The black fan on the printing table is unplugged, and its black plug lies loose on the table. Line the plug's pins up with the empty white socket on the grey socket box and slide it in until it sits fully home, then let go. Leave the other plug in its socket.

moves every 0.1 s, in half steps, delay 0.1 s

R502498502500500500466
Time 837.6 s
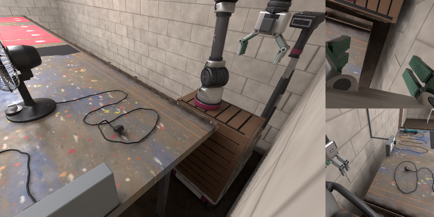C534 R590536396500600500570500428112

R491500502
R473506503500498498500
R448512505501498496500
R426520507501496494500
R405526509499496492500
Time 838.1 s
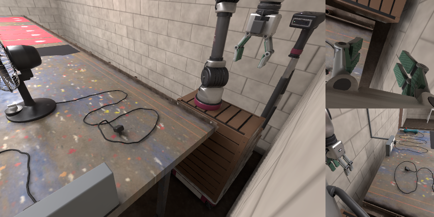C534 R579539396504600501571498430078

R388532510499496492500
R379534508499494492500
R377536508499494492500
R377538508498496491500
R379540508496496491500
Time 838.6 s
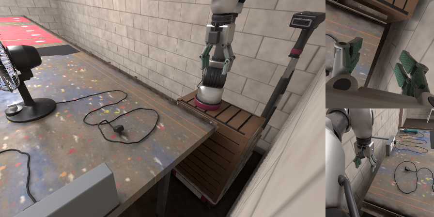C534 R548549398515599500573488433078

R379540508494496491500
R379540506494496491500
R377542506491496492500
R377546504489498492500
R379548504487498492500
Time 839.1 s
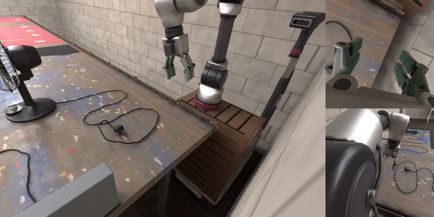C534 R515560399526596492573475437078

R382550503487500492500
R384552501483500493500
R384554499480502496500
R384558499478504498500
R387564495474506499500
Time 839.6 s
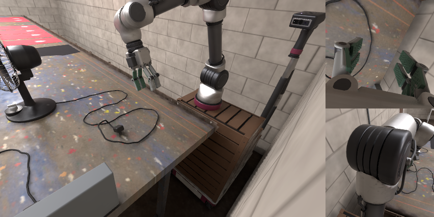C534 R484575399533592477570460441078

R392570492471508503500
R397576487468512508500
R413576484467516514500
R432574481470518519500
R457562482476518522500
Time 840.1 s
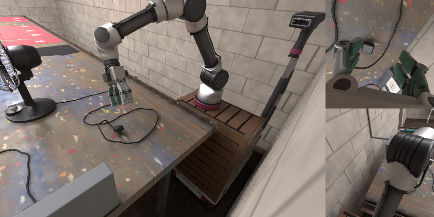C534 R459595395523584450568449446078

R477552483480516521500
R490536486487512516500
R498524491494510511500
R501510494497506508500
hold
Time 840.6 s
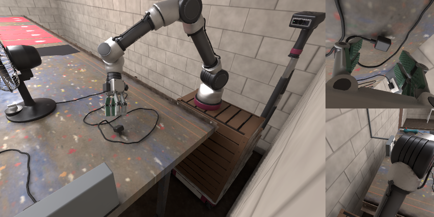C534 R455605392508580440568452445078

hold
hold
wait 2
R506494499
hold
hold
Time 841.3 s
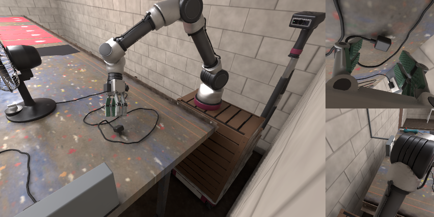C534 R455604392507580440568452445078

hold
R509504494502504502472
R515514486503508505500
R518522479503508505500
R516526479504508503500
R512524482
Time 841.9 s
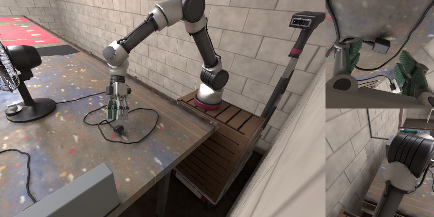C534 R458609389502581441567455441070

R509520485
R506514491
R503508494
hold
hold
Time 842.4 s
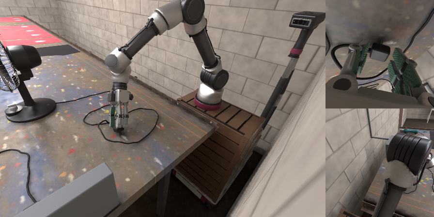C534 R459613386501581442566455439050

R504496501
hold
R502496500500500502460
R502496500500500502460
R502496500500500500460
hold
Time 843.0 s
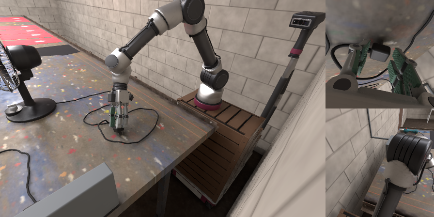C534 R459613386501581442566456439050

R502498500500500500460
R504498499500500500490
R504498499500500500490
R502498498500500500490
R502498500
hold
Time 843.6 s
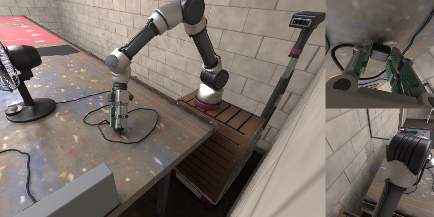C534 R459613386501581442566455439039

hold
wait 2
R502482500
R504466501
R504444501
R504436499
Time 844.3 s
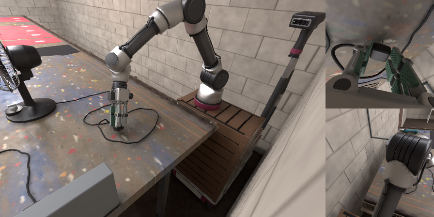C534 R459609386501581442566455439039

R502454500
hold
hold
hold
hold
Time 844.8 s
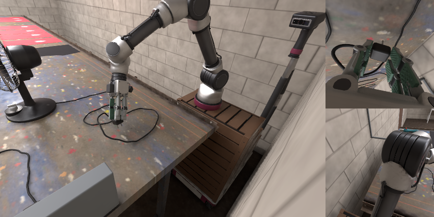C534 R459602386501581442566455439039

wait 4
R497494483497502495500
R491492462492504490500
R484490434484506485500
R480488413478508478500
R473490393469510470500
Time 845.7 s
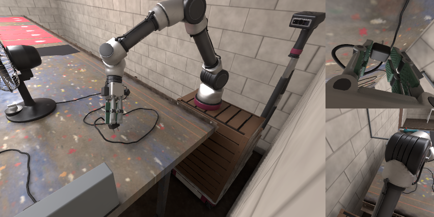C534 R455601373508575434557443441039

R469490380464510465500
R468490376458508462500
R468492378455506459500
R470494389451504458500
R474496400450500460500
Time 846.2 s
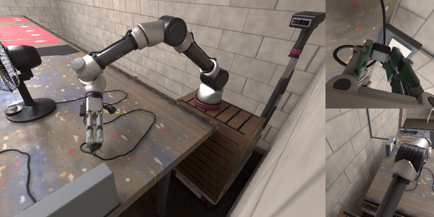C534 R447600341524542413527411464039

R480498421456496465500
R485500440461496470500
R489498459468496478500
R493498472475496483500
R497498483482496488500
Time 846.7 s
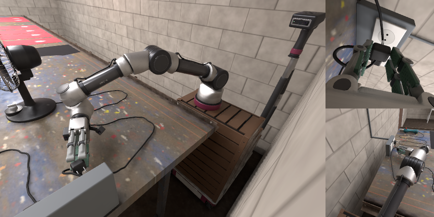C534 R442601326534507406504400495039

R500498490489498494500
R501496494494500497500
hold
hold
hold
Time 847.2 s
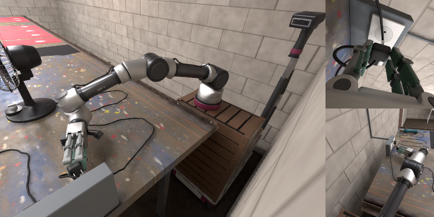C534 R442601324535501406501400500039

R496502497506500501500
R491506494513500505500
R483512491521502508500
R478514488527502509500
R476516485529502509500
R478516486528504511500
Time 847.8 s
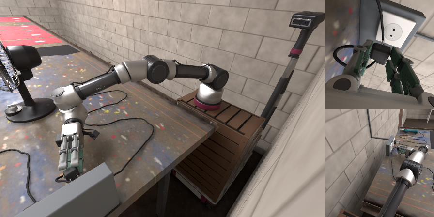C534 R437604322535518408506402483039

R479514490523504508500
R485512495519502508500
R492510501
R497504504506502503500
hold
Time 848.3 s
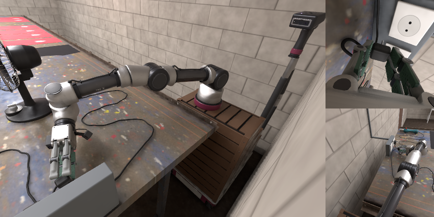C534 R434607319532533411511405469039

hold
R510500500500500500500
R519498495496500499500
R530494489492498497500
R539490487487498495500
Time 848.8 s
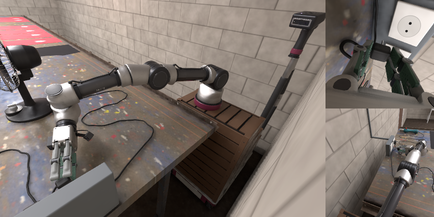C534 R436607318532531410510405471039

R545484488481498494500
R541478497477500492500
R535474510475498491500
R529474520475498491500
R521476520479498492500
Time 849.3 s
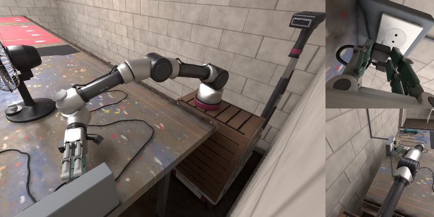C534 R445603318533512406504401489039

R516482513485498495500
R509490506490500498500
R506494503496500499500
hold
hold
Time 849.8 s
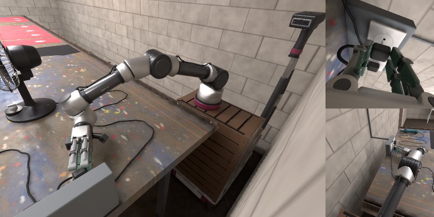C534 R448601320534502406501400498039

R503494496498500498500
R505492495496500497500
R507492493
R509494494
R509496494
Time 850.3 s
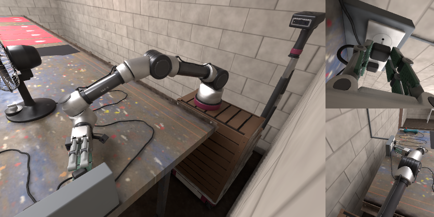C534 R448600319534500406500400500039

R509496494
R512496492
R514496490
R514496488
R515496486498498500500
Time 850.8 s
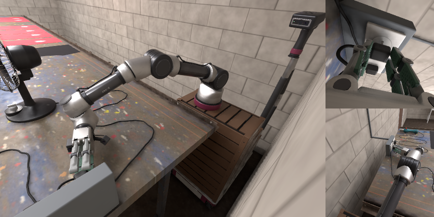C534 R450601318533500406499400500039

R517496483
R517496485
R522496482
R524496478
R525496474
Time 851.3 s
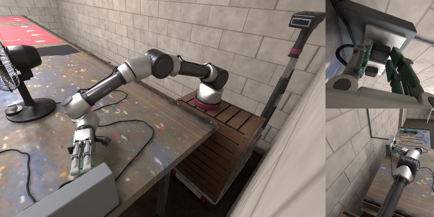C534 R452601316533500406499400500039

R525496474
R522496478
hold
hold
R517496483
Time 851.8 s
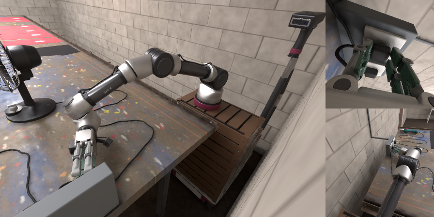C534 R452601315532500405499400500039

R512496488
R505496495
R500496502
R500496502
hold
hold
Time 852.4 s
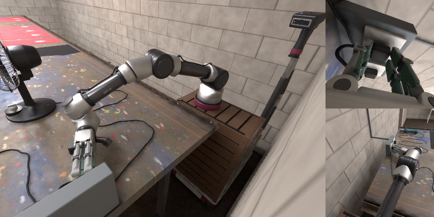C534 R452600315534500406499400500039

R497496504
R499496504
hold
R499496504
hold
hold
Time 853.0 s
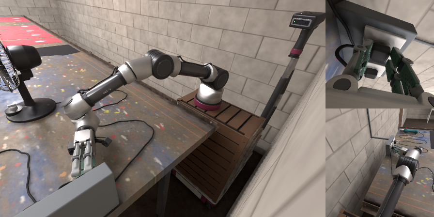C534 R452601315534500406499400500039

R500496502500500500521
R502496498
hold
hold
R502498500
R502498502
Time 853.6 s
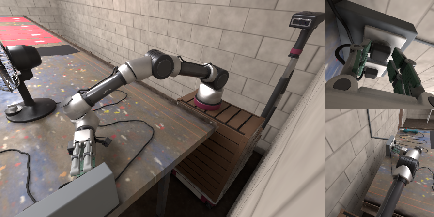C534 R452601315534500406499400500061

R501496506
R498496512
R486496532
R474496554
R467496569
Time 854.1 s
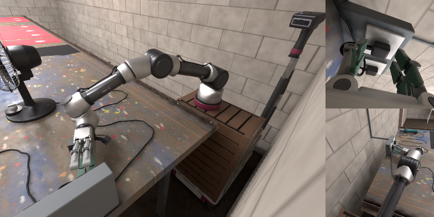C534 R449600322534500406499400500060

R468498571
R473498560
R482496543
R492496521
R499496508
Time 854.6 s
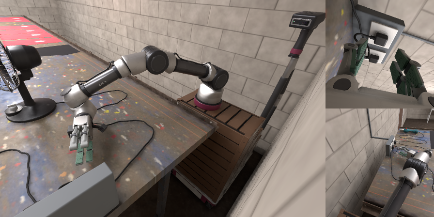C534 R442600335534500406499400500060

hold
hold
hold
hold
hold
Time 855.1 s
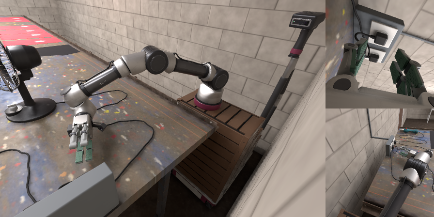C534 R442601335534500406499400500060

hold
R504496501
hold
hold
hold
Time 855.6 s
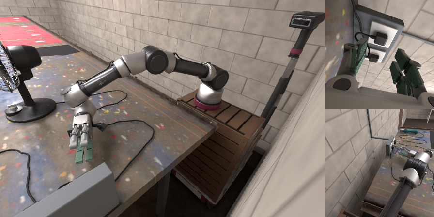C534 R442601335534500406499400500060

done
